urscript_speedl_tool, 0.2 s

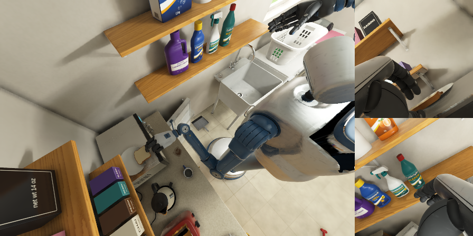R 543 424 748, -81 51 -28, -18 24 95, 136, tips 21 -16 175, 30 149 177, 6 149 178, -18 150 173, -40 147 146. L -276 838 182, -70 54 -46, 45 84 30, 34, tips 21 -38 176, 33 -94 178, 9 -94 177, -14 -57 94, -31 -55 84. Camera 2054, -9 89 44, 100 10 0

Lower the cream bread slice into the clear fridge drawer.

speedl(in_tool([0.000, 0.000, 0.000, 0.00, 0.00, 0.00]), a=5) # right
rq_move(0) # right
set_thumb([0.000, 0.000, 0.000]) # right
set_index([0.000, 0.000, 0.000]) # right
set_middle([0.000, 0.000, 0.000]) # right
set_ring([0.000, 0.000, 0.000]) # right
set_little([0.000, 0.000, 0.000]) # right
speedl(in_tool([0.000, 0.015, 0.009, 0.00, 0.00, 0.00]), a=5) # left
rq_move(192) # left
set_thumb([0.000, 0.000, 0.000]) # left
set_index([0.000, 0.000, 0.000]) # left
set_middle([0.000, 0.000, 0.000]) # left
set_ring([0.000, 0.000, 0.000]) # left
set_little([0.000, 0.000, 0.000]) # left
